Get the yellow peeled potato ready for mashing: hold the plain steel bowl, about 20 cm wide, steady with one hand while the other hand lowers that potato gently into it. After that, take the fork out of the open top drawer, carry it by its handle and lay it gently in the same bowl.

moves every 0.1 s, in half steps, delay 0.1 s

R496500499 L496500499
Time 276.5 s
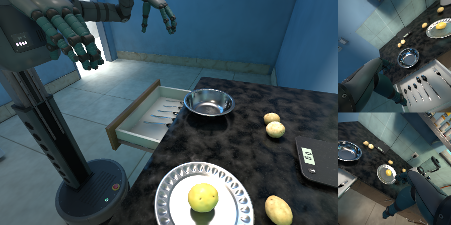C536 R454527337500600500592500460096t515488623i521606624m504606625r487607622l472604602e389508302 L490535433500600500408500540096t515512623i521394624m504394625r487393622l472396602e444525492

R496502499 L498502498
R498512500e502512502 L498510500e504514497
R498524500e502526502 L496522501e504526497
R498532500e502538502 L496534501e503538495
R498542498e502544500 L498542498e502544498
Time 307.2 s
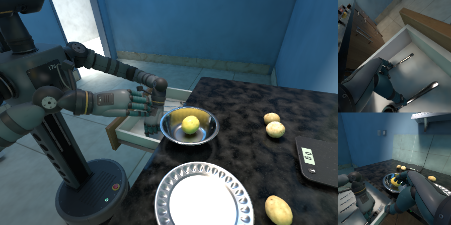C536 R472576362530577557594468494078t515500624i521593625m504594626r488594622l472595607e382569300 L478639403506599514542485590071t515512623i515394624m506457575r490460566l479461559e449594468

hold
L498500500i501500500
hold
Lt500492501i500503501
L498498500t500490502i500508502
L498496500t500492501i500510502
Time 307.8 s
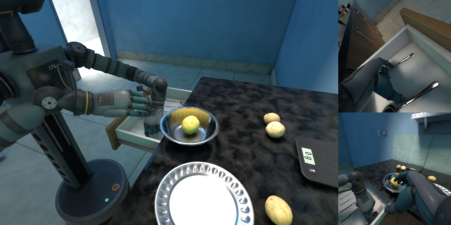C536 R472576362530577557594468494078t515500624i521593625m504594626r488594622l472595607e382569300 L478638403506599514542484590064t515505624i515397624m506457575r490460566l479461559e449594468

L498496502502498500500t500495500
L498498502504498497500t500496500i500506500
L498500502504500497500t500496500i500504500
Lt500499500i500502500
L498500500502500500500t500495500i500505501m500500499
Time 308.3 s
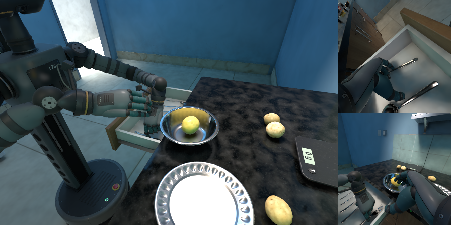C536 R472576362530577557594468494078t515500624i521593625m504594626r488594622l472595607e382569300 L478638403507598516541482590052t515498625i515406625m506457574r490460566l479461559e449593468

L498500500504500499500t500490500i500510501m500500497r500500497l500500498
L498502502t500488500i500512501m500500497l500500497
Lt500504500i500499500m500500501r500500501l500500501
L499502504504500499500i500495499l500500502
L499502506i500493499
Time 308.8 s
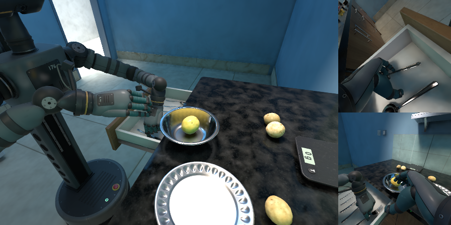C536 R472576362530577557594468494078t515500624i521593625m504594626r488594622l472595607e382569300 L478638403508598518541480589046t515495625i515412626m506457574r490460565l479461559e450593467

Li500494499
Li500495499
hold
hold
L496498499t500499499i500502495
L496494499t500495496i500509487
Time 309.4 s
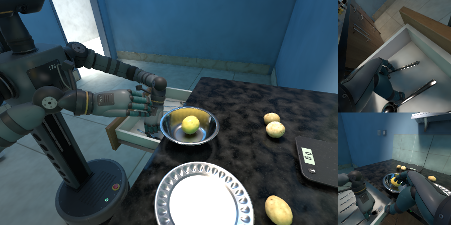C536 R472576362530577557594468494078t515500624i521593625m504594626r488594622l472595607e382569300 L478638404508598519541480589050t515498624i515409624m506457574r490460566l479461559e450593467

L498488498t500490489i501513484
L496484501498502498500t500489484i501511489
L492484500496502501500t501491486i502511495
L487490498493504504500t501490493i501509499
L485496495491504504500t501490498
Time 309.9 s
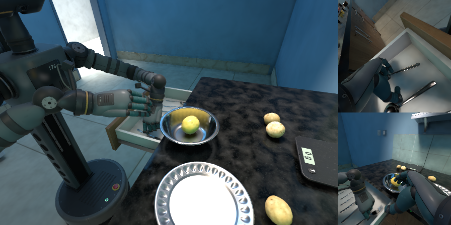C536 R472576362530577557594468494078t515500624i521593625m504594626r488594622l472595607e382569300 L477635403507598516543483589024t516482607i517430608m506457574r490460566l479461559e450592468

L480500494489506504500t500499499i501503499
L478504494487506507500i500501500
L478506494485506507500t500500499
L480506494487506505500t500498500
L483506495489506504500t500497500
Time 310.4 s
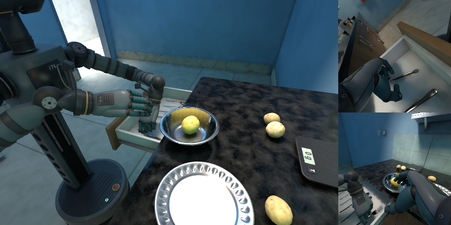C536 R472576362530577557594468494078t515500624i521593625m504594626r488594622l472595607e382569300 L472636401502600504548496588018t517478606i517432608m506457574r490460566l479461559e447595471

L487504496493504504500t500499500i500501499
L493502497496502503500t500497500i500503499m500500498r500500499l500500499
L496502499t501498500i500499500m500500501r499500500l500500501
Lm500500501r500500501
Lr500500501l500500501
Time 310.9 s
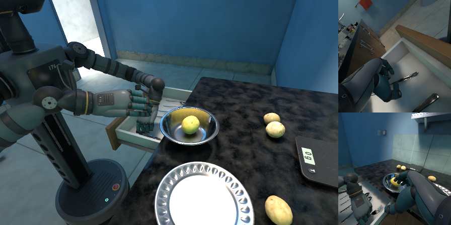C536 R472576362530577557594468494078t515500624i521593625m504594626r488594622l472595607e382569300 L470637400500600500550500587015t518474606i517431608m506457574r490460566l478461560e446596471

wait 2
L498500500500504500500
L498504502500508500500
L498510502500510500500
L498516500500512500500
L498518500500510498500
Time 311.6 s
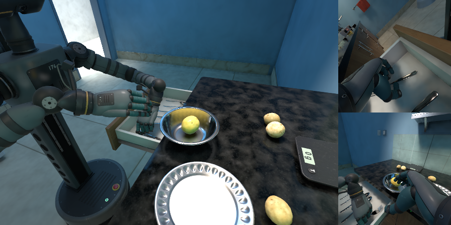C536 R472576362530577557594468494078t515500624i521593625m504594626r488594622l472595607e382569300 L470639401500600500556500583016t518474606i517431608m506457574r490460566l478461560e447596469

L498520502500508498500
L498518502
L498512500500502500500
hold
hold
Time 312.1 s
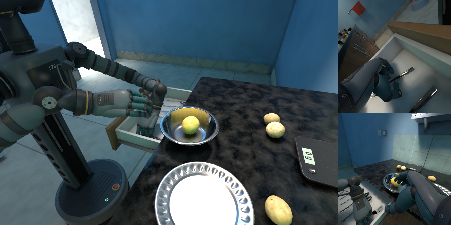C536 R472576362530577557594468494078t515500624i521593625m504594626r488594622l472595607e382569300 L470643401500600500560500580016t518474606i517431608m506457574r490460566l478461560e446598468

hold
L498502502
L498506502
L498508500
L498508498
L498508500
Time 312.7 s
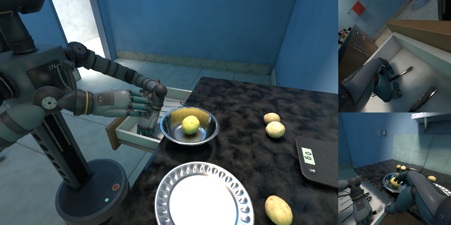C536 R472576362530577557594468494078t515500624i521593625m504594626r488594622l472595607e382569300 L470645401500600500560500580015t518474606i517431607m506457574r490460566l478461560e446598468

L498508502
L498500500
Lt499500501
hold
Li500500501
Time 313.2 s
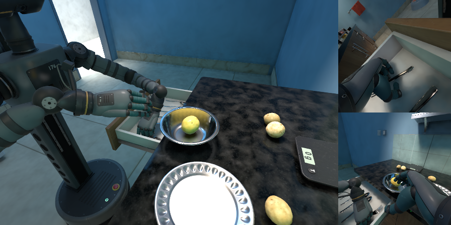C536 R472576362530577557594468494078t515500624i521593625m504594626r488594622l472595607e382569300 L470645401500600500560500580015t517474606i517432607m506457574r490460566l478461560e446598468

L498500502
Lt500501500i499499502
Lt500499500i499500501
Lt501495500i501505501
Li501505500
Li500505500
Lt500498500i500505500
Li500505500
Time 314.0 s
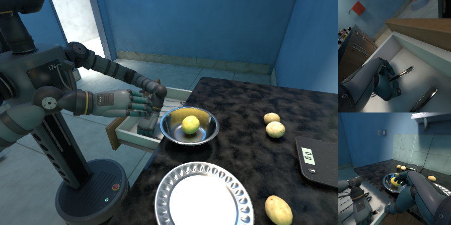C536 R472576362530577557594468494078t515500624i521593625m504594626r488594622l472595607e382569300 L470645401500600500560500580008t518470606i518437607m506457574r490460566l478461560e446598468

L498502502t500498500
Lt500497500i501505501
Lt500496500
Li500505501
L500504502t500497500i500505500
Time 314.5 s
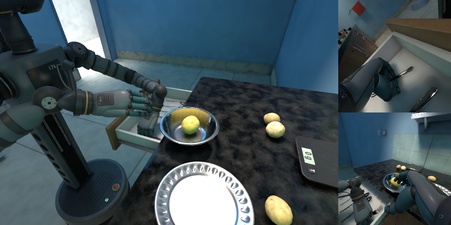C536 R472576362530577557594468494078t515500624i521593625m504594626r488594622l472595607e382569300 L470644401500600500560500580001t518466607i519443608m506457574r490460566l478461560e446598468

L500504502t500500499i500502499r500500499l501500499
Lt501497497i501504497m500500497r500500497l501500497
L500502502t501493496i501506496
L498500502m500500497r500500497l501500497
Lt500493497i501506498m500500497r500500497
Li501507497m500500497r500500497l501500498
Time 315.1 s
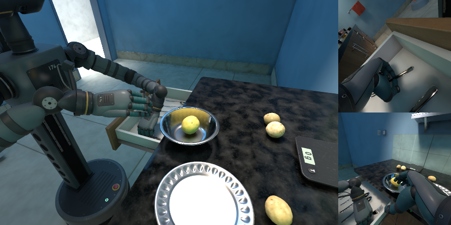C536 R472576362530577557594468494078t515500624i521593625m504594626r488594622l472595607e382569300 L470645401500600500560500580000t518465606i519446607m506457571r490460563l479461556e446598468

Lm500500497r500500497l500500498
Lt501493497m500500497r500500497l500500498
hold
L498498500m500500497r500499497l500499498
L498492500
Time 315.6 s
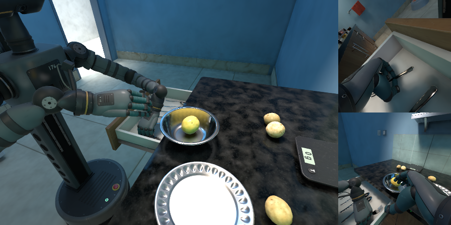C536 R472576362530577557594468494078t515500624i521593625m504594626r488594622l472595607e382569300 L470645401500600500560500580000t518464606i519446607m506456566r490460559l479461554e446598468

L496476503
L495456503i501506498m500499498r499499499l500499499
L492434502t500497499i500503499m500499499r499498500
L489420504m500500502r500499501l500500501
L491428504i501503498r500500502l501501502
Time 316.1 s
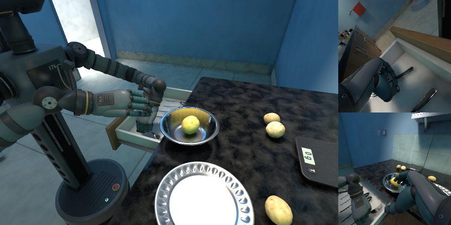C536 R472576362530577557594468494078t515500624i521593625m504594626r488594622l472595607e382569300 L469633401500600500560500580000t517464606i519447608m507456564r490458557l478459552e448594470

L492448502
L494470501m500500502r500500502l500500502
hold
hold
hold
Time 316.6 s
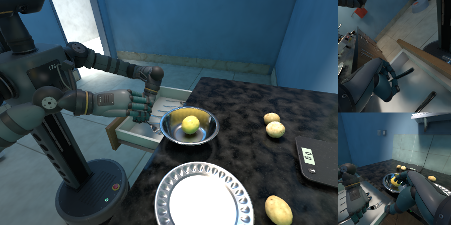C536 R472576362530577557594468494078t515500624i521593625m504594626r488594622l472595607e382569300 L468623402500600500560500580000t517464606i519447608m507456567r490458560l478460555e449592471

hold
R494498491500502500500 L496488501
R489496476 L492472502
R481494457500504500500 L489448504
R476492440500508500500 L487430505500498500500
R470492422500510500500 L487412505498496502500
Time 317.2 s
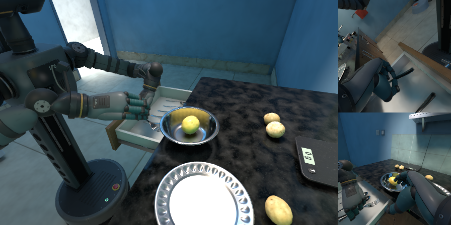C536 R470575355532577556594468491078t515500624i521593625m504594626r488594622l472595607e375568297 L466615402500600500559500580000t517464606i519447608m507456567r490458560l478460555e451588471

R468492411500510500500 L489400504496494503500
R465490407500512500500 L498400498496488503500
R465490409500512500500 L506408489495482505500
R469492418500510500500 L518420476493478507500
R476492431500508500500 L528434466491474508500
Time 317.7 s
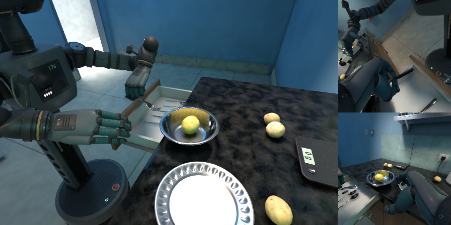C536 R460573331538576552593468481078t515500624i521593625m504594626r488594622l472595607e356565295 L466590401497600496550505587000t517464606i519447608m507456567r490458560l478460555e456579467

R482494453 L536452456489468508500
R488496472500504500500 L543468449489466508500
R494498489 L546482444489466508500
L547490440489466508500
L549498437489464506500
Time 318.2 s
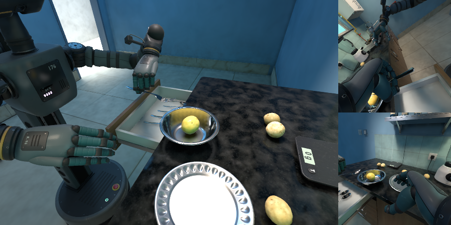C536 R457572321540576551592468477078t515500624i521593625m504594626r488594622l472595607e352564295 L477579386491598485521516597000t517464606i519447608m507456567r490458560l478460555e460575457

R498498502 L551500437487464507500
L551500439487466507500t501497499m500500501
L551502439489466508500
L551504437489466506500
L551504437489468506500e500494459
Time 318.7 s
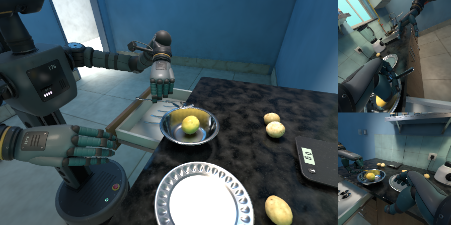C536 R457572321540576551592468477078t515500624i521593625m504594626r488594622l472595607e352564295 L491579367489596473487526596000t518464606i519447608m507456568r490458560l478460555e461574446

L544508444491474504500e502490459
L537510452495480503500
L528510466496488501500
L518508478498494498500
L509506492
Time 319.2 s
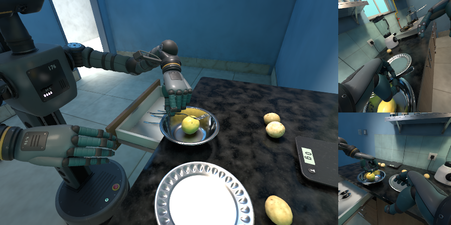C536 R457572321540576551592468477078t515500624i521593625m504594626r488594622l472595607e352564295 L501581353490593465468530590000t518464606i519447608m507456568r490458560l478460555e461572437

hold
hold
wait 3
R499500504
hold
hold
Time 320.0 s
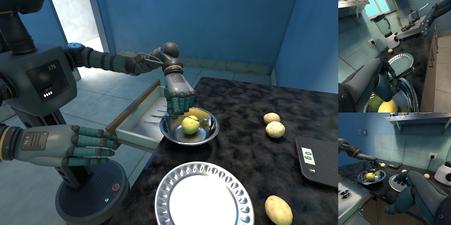C536 R457572321540576551592468477078t515500624i521593625m504594626r488594622l472595607e352564295 L502582352491593465468530590000t518464606i519447608m507456568r490458560l478460555e460572436

hold
L497508505
L497520505
L499536504
L498546502
L498546502
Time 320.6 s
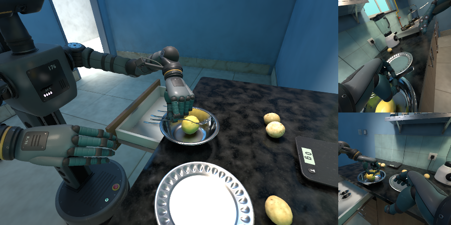C536 R457572321540576551592468477078t515500624i521593625m504594626r488594622l472595607e352564295 L502588353491593465468530590000t518464606i519447608m507456568r490458560l478460555e460576438

L498538502
L499528504
L499520504
L496512503
L496506503
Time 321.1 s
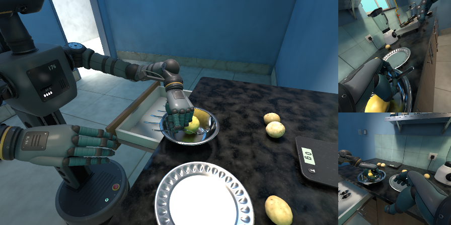C536 R457572321540576551592468477078t515500624i521593625m504594626r488594622l472595607e352564295 L502597353491593465468530590000t518464606i519447608m507456568r490458560l478460555e458580438

L498502502
hold
hold
Lt501498499
Lt500499500i500502499
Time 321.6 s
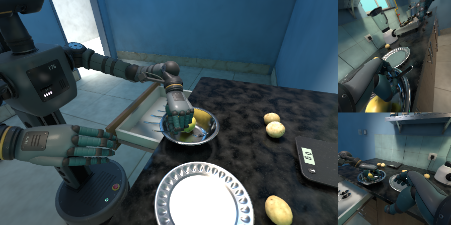C536 R457572321540576551592468477078t515500624i521593625m504594626r488594622l472595607e352564295 L502597353491593465468530590000t518464606i519447608m507456568r490458560l478460555e458581438

Lt499500500i500499500
Lt500501500
Lt500502499i500498500
Lt500503500i500497500
Lt500503500i500496500
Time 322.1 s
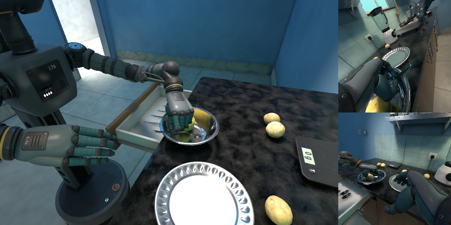C536 R457572321540576551592468477078t515500624i521593625m504594626r488594622l472595607e352564295 L502597353491593465468530590001t518466606i519445608m507456568r490458560l478460555e458581438

Lt500506500i499491500m500500503r500500502l500500502
Lt499503500m500500504r500502503
Lm500500504r500502503
Li499499500m500500503r500501503l500500502
hold
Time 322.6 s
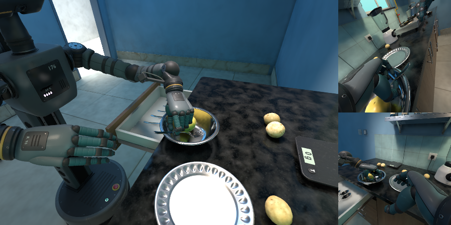C536 R457572321540576551592468477078t515500624i521593625m504594626r488594622l472595607e352564295 L502597353491593465468530590010t517471606i518436608m507456574r490460565l478460558e458581438

Lr500500502
hold
Lr500500501l501501501
hold
L496496503
L497490505
L499478506l500500501
L499464506
L494448509
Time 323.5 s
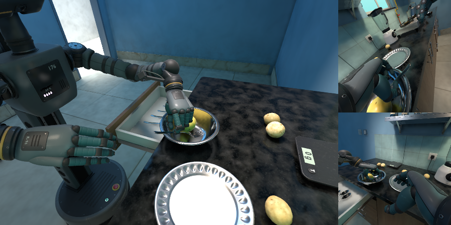C536 R457572321540576551592468477078t515500624i521593625m504594626r488594622l472595607e352564295 L502594353491593465468530590010t517471606i518436608m507456574r490460566l479461559e459578438

L487436515
L473434520
L456438525
L439446531e504492538
L427454533e501496545
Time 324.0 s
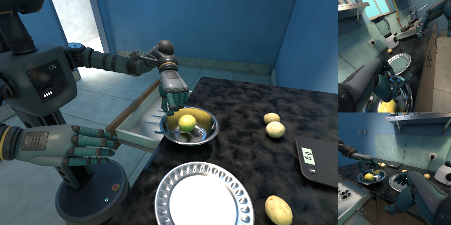C536 R457572321540576551592468477078t515500624i521593625m504594626r488594622l472595607e352564295 L495578358492593465468531590010t517471606i518436608m507456574r490460566l478461560e461574445

L427464531
L434472527
L449480520
L466486515
L482492510
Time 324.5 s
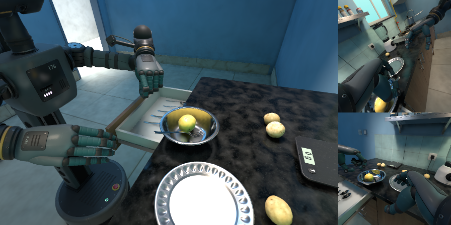C536 R457572321540576551592468477078t515500624i521593625m504594626r488594622l472595607e352564295 L478569365492593465468531590010t517471606i518436608m507456574r490460566l478461560e461574453

hold
hold
hold
hold
hold
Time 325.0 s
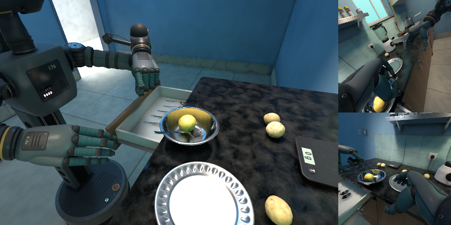C536 R457572321540576551592468477078t515500624i521593625m504594626r488594622l472595607e352564295 L477569366491593465468530590010t517471606i518436608m507456574r490460566l478461560e461574453

hold
hold
hold
hold
hold
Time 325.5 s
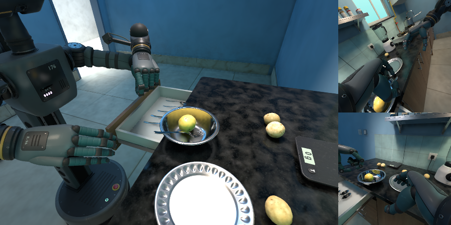C536 R457572321540576551592468477078t515500624i521593625m504594626r488594622l472595607e352564295 L477569366491593465468530590010t517471606i518436608m507456574r490460566l478461560e461574453

done
